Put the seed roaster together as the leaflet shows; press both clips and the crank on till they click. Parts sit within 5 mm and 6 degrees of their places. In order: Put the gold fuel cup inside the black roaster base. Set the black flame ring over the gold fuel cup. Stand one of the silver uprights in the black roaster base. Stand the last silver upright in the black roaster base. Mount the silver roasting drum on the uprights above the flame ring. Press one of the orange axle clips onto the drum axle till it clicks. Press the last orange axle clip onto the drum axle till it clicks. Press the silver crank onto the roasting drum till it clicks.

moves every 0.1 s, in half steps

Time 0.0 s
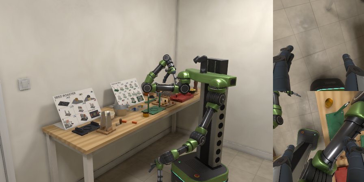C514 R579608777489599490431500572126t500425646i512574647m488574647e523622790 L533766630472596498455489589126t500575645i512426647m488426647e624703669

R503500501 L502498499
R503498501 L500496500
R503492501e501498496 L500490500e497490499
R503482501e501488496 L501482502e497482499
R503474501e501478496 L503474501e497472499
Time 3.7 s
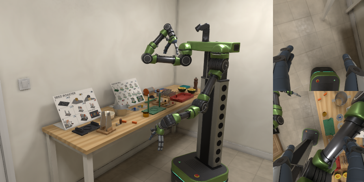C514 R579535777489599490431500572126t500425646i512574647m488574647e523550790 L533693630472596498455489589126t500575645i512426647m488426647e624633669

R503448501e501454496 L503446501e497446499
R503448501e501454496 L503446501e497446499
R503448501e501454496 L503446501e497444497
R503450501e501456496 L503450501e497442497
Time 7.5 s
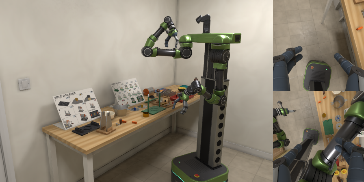C514 R579520777489599490431500572089t500446646i512552647m488552647e523534790 L581641670460590485446490583085t500552646i512449646m488449646e676632709

hold
hold
hold
hold
B501501498
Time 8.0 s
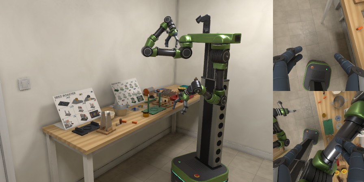C514 R579520777489599490431500572089t500446646i512552647m488552647e523534789 L581641670460590485446490583085t500552646i512449646m488449646e676631709

B502502492
B505505484
B508507475
B511510466
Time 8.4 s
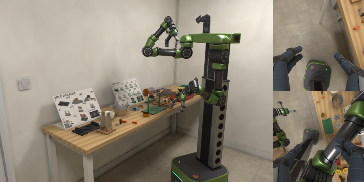C514 R580520779488599490435500576089t500446646i512552647m488552647e524534793 L575641672459590487450490586085t500552646i512449646m488449646e673631706

B513512458
B516515450
B518516443
B520518437
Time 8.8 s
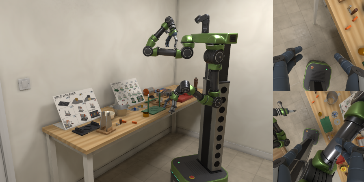C514 R579520782487599492448500585089t500446646i512552647m488552647e527534804 L559641677458590494464490593085t500552646i512449646m488449646e661631696

B522519432
B524520427
B525521423
B526522420
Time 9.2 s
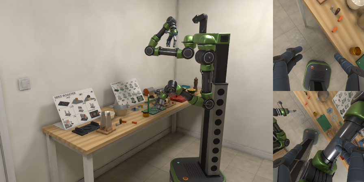C514 R580520787485599495468500595089t500446646i512552647m488552647e533534819 L537641689457590503486490598085t500552646i512449646m488449646e642631686

B527523417
B527523416
B527523416
B527523418
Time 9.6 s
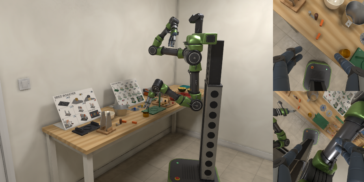C514 R583520791485599499492500600089t500446646i512552647m488552647e545534835 L517641708460590514511490599085t500552646i512449646m488449646e617631679

B527522419
B526521422
B524520425
B522520430
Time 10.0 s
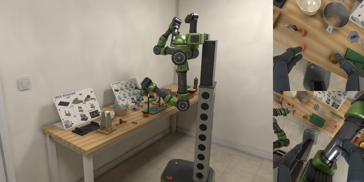C514 R585520796485599503515500599089t500446646i512552647m488552647e559534847 L502642729464591522533490594085t500552646i512449646m488449646e593631678

B521518435
B519517441
B516515448
B514513455
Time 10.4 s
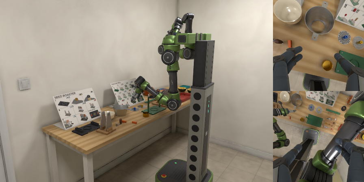C514 R588520798486599505532500595089t500446646i512552647m488552647e572534853 L495641747468590528548490587085t500552646i512449646m488449646e575631681

B512510463
B509508471
B506506480
B503503489
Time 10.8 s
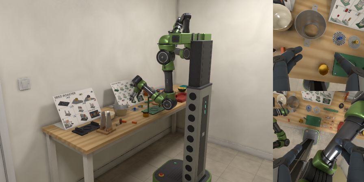C514 R590520799486599506539500592089t500446646i512552647m488552647e579534856 L493641755470590531555490583085t500552646i512449646m488449646e566631684

hold
hold
hold
hold
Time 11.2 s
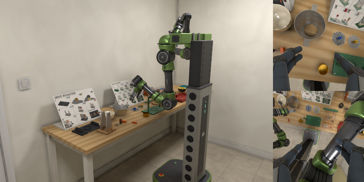C514 R590520799486599506539500592089t500446646i512552647m488552647e580534856 L493641755470590531555490583085t500552646i512449646m488449646e566631684

hold
R503504510492496497500
R512506523480492494500
R532500547467488487500
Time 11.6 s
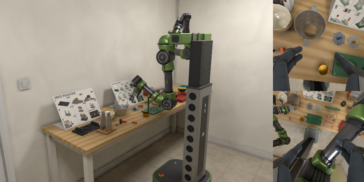C514 R590521801487599502538503593089t500446646i512552647m488552647e582538858 L493641755470590531555490583085t500552646i512449646m488449646e566631684

R554488568456488480500
R582470586444488472500
R603458596437488468500
R621454600431488467500
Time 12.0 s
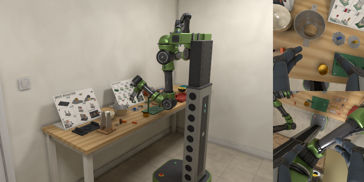C514 R605516816505594467533530590089t500446646i512552647m488552647e602552864 L493641756470590531555490583085t500552646i512449646m488449646e566631684

R629456597429488467500
R634468591427486469500
R634482585424482471500
R627502577420478472500
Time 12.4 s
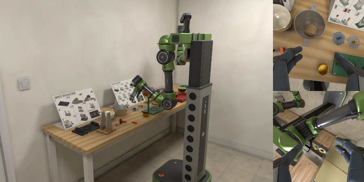C514 R628510831523568431534561572089t500446646i512552647m488552647e620565865 L493641756470590531555490583085t500552646i512449646m488449646e566631684

R618520568416474472500
R599534556414470472500
R582544544414466472500
R559548534416462472500
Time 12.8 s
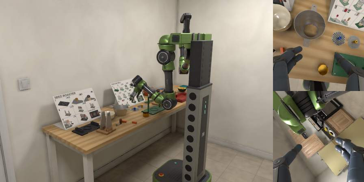C514 R644514840541529414536582544089t500446646i512552647m488552647e627588854 L493641756470590531555490583085t500552646i512449646m488449646e566631684

R542548524416460472500
R522542520418458472500
R508536519418456472500
R494528522420452472500
